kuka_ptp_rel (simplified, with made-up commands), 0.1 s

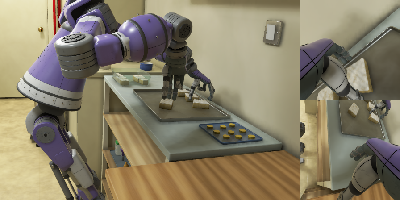R joints 140 119 -108 133 99 -89 -37, 236 -382 178, -15 -21 -97, 56 79 -26, 96, tips 15 -12 123, 23 106 124, 6 106 125, -10 40 66. L joints 87 21 -84 88 35 -69 66, 566 -10 50, 0 0 -100, -99 15 0, 83, tips 15 2 125, 23 -95 126, 7 -95 126, -10 -41 66. Torso joints 477. Base. Camera -140 -1239 441, 33 90 -29, 94 -32 7

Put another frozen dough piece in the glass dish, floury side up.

L: PTP_REL {A1 -0.54, A2 -0.19, A3 -0.16, A4 -0.50, A5 -0.55, A6 0.50, A7 0.11}
